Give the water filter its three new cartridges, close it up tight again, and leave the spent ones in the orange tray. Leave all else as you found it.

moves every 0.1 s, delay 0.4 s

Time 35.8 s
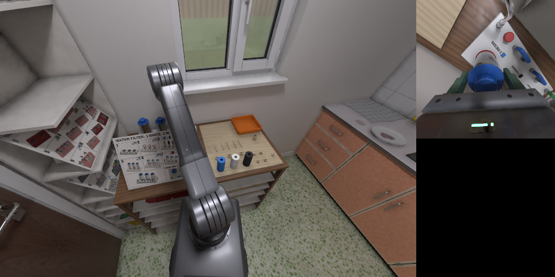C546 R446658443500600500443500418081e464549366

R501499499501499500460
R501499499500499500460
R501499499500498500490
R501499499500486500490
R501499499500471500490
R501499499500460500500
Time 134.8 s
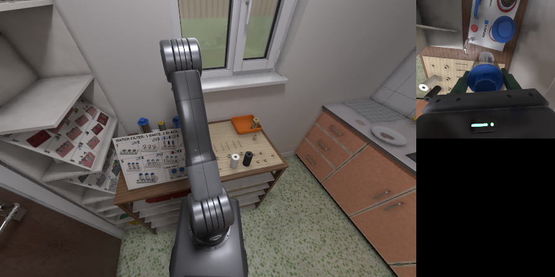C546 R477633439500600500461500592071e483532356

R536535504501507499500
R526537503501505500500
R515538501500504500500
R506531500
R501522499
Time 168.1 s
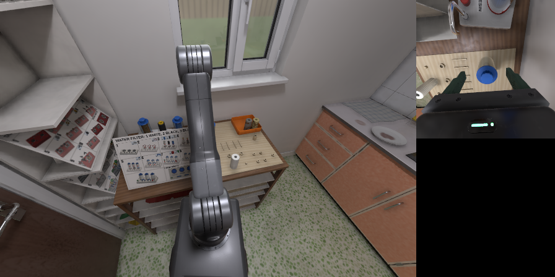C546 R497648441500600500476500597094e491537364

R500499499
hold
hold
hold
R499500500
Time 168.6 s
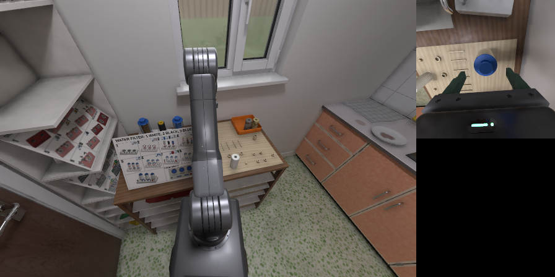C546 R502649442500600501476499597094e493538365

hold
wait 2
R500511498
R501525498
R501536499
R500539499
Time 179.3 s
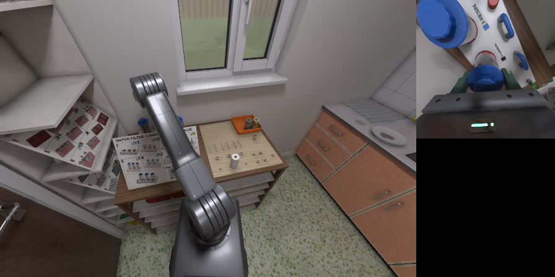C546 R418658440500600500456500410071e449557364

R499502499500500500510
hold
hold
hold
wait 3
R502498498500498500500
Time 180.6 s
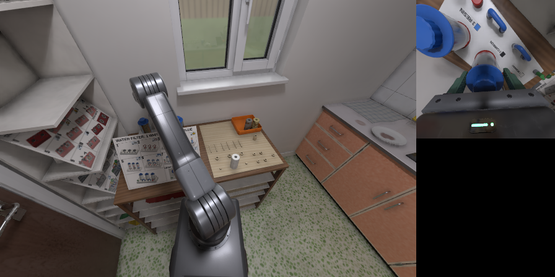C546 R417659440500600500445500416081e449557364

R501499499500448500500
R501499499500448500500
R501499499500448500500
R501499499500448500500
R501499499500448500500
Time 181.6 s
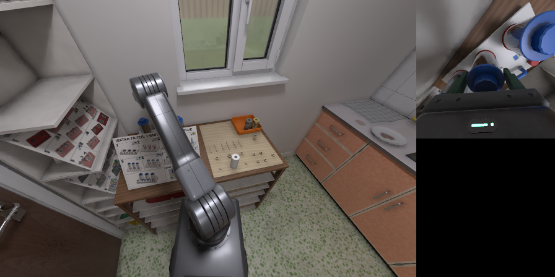C546 R417659440500600500595500470081e449557364

R501499499500448500500
R501499499500448500500
R501499499500448500500
R501499499500448500500
R501499499500448500500
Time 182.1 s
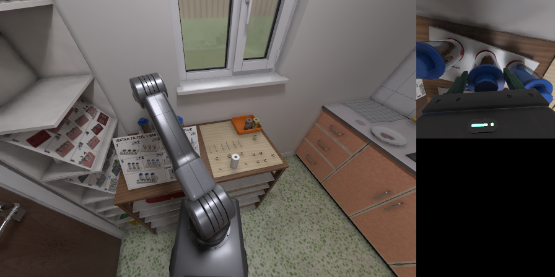C546 R417659440500600500577500564081e449557364

R501499499500448500500
R501499499500447501500
R501499499500447501500
R501498499500450500500
R501498499501458500500
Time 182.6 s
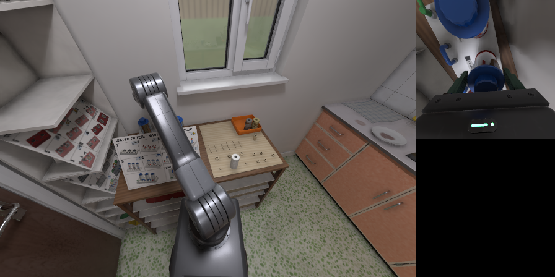C546 R417659440501600500489500599081e449557364

R500499499501468500500
R501499499500483500500
hold
hold
R501499499500500500460
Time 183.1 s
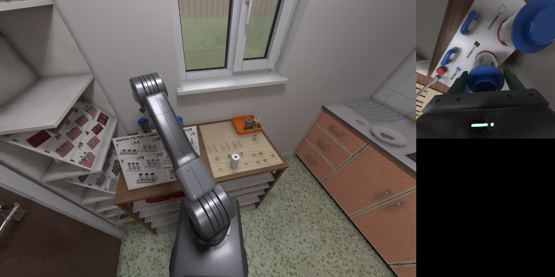C546 R417659440500600500416500554081e449557364

R501499499500500500460
R501499499500500500460
hold
R501499499500500500490
R501499499500500500490
R501499499500502500490
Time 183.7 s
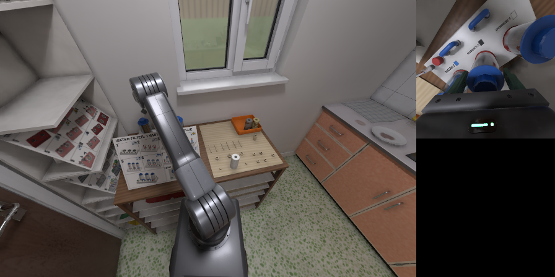C546 R417659440500600500411500546070e449557364

R501499499500515500500
R501499499500531500500
R501499499500542500500
R501499499500549500500
R501499499501552500500
R501499499501552500500
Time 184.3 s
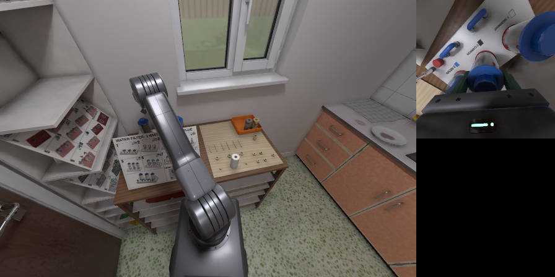C546 R417659440500600500419500559070e449557364

R501499498500552500500
R501499498500552500500
R501499498500552500500
R501499498500552500500
R501499498500553500500
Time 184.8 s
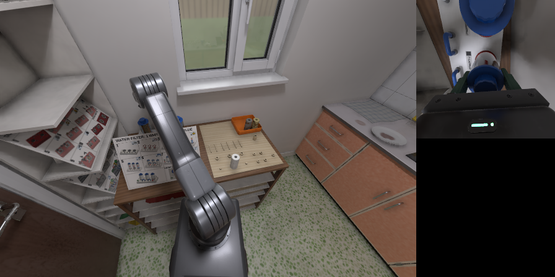C546 R417659440500600500500500600070e449557364

R501500498500553500500
R501500498500552500500
R501500498500552500500
R501500497500552500500
R501500497500552500500
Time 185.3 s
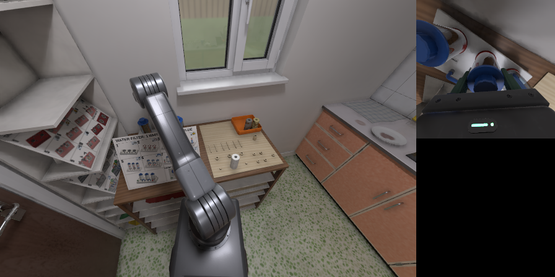C546 R417659440500600500578500563070e449557364

R500500497500552500500
R500500497500552500500
R500500497500552500500
R500500498500553500500
R500500498499553500500
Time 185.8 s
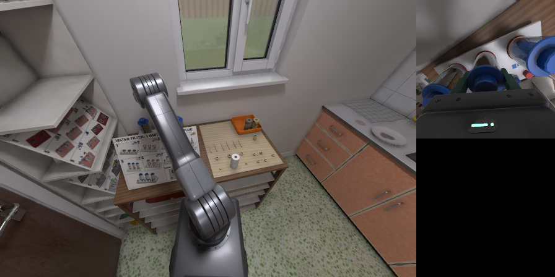C546 R418659440500600500595500469070e450557364

R500500498500552500500
R500500498500552500500
R500500498500550500500
R499500498500542500500
R499500498500532500514
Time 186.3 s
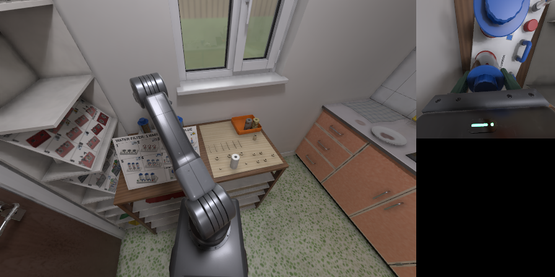C546 R418660440500600500516500401070e449557364

R500500498500517500511
R500499498500505500500
hold
hold
hold
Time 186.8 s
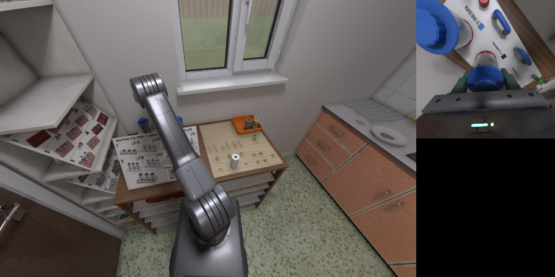C546 R417660440500600500445500416070e449557364

hold
hold
R501499500500485501500
R501499499500468500500
R501499499500457500500
R500499499500451500500
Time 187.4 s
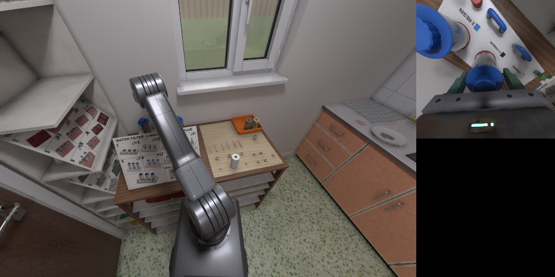C546 R417660440500600500442500419081e449557364

R501499499500449500500
R501499499500448500500
R501499499500448500500
R501499499500448500500
R501499499500447500500
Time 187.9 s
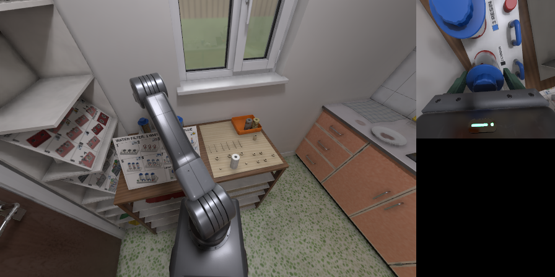C546 R417660440500600500508500400081e449557364

R501499499500447500500
R501499499500448500500
R501499499500448500500
R501499499500448500500
R501499499500448500500
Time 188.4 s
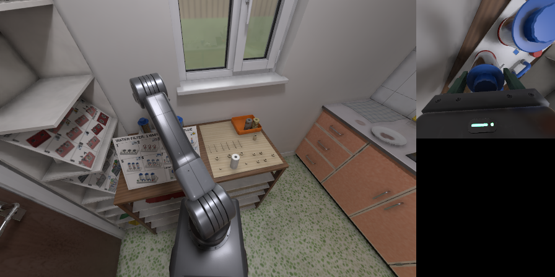C546 R417660440500600500583500444081e449557364

R501499499500448500500
R501499499500448500500
R501499499500448500500
R501499499500448500500
R501499499500448500500
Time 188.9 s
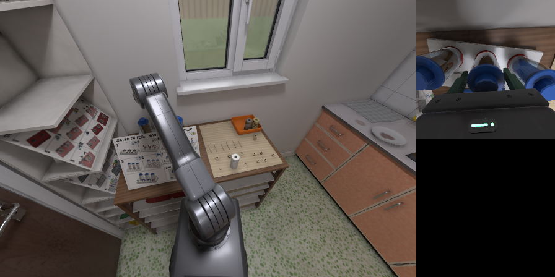C546 R417660440500600500588500547081e449557364

R501499499500447500500
R501498499500447500500
R501498499500448500500
R501499499501448500500
R501499499501450500500
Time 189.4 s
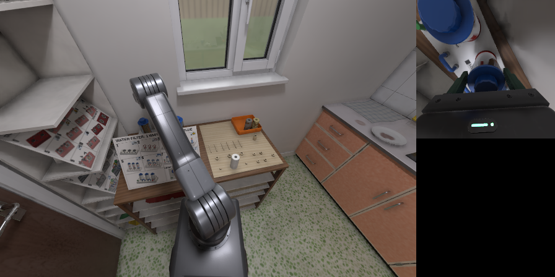C546 R417660440500600500519500598081e449557364

R500499499500458500500
R501499499500468500500
R501499499500483500500
R501499499500495500500
hold
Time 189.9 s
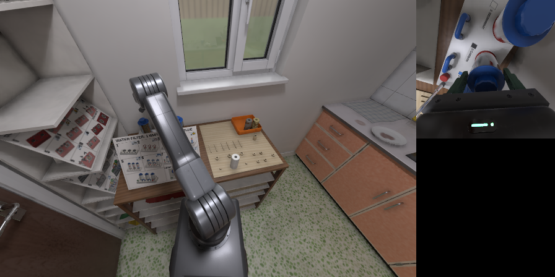C546 R417660440500600501429500570081e449557364

R501499499500500501460
R501498499500500501460
R501498499500500500460
hold
hold
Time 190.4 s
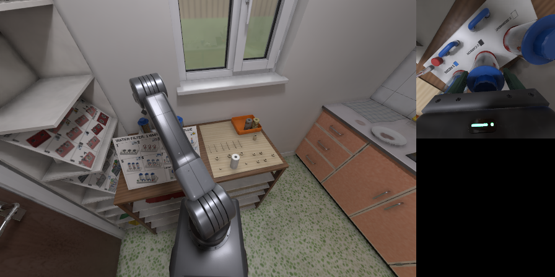C546 R417660440500600500411500546081e449557364

R501500499500500500490
R501500499500503500490
R501500499500516500490
R501500499500530500500
R501500499500542500500
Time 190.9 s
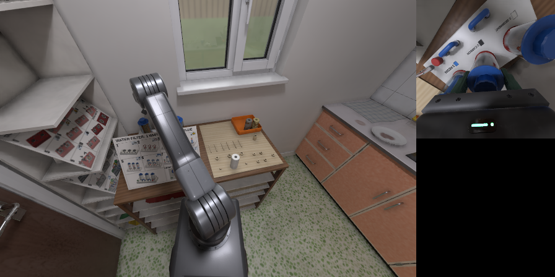C546 R417660440500600500411500545071e449557364

R501500499500549500500
R501500499500552500500
R501500499500552500500
R501500499500552500500
R501500498500552500500
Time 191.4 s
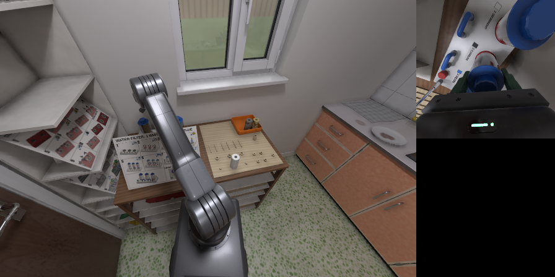C546 R417660440500600500444500583071e449557364

R501500498500552500500
R501500498500552500500
R501500498500553500500
R501500498500553500500
R501500497500552500500
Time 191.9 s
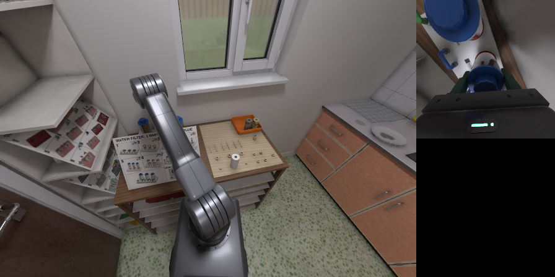C546 R417660440500600500539500592071e449558364

R501500497500552500500
R501500497500552500500
R501500497500552500500
R500500497500552500500
R500500497500552500500
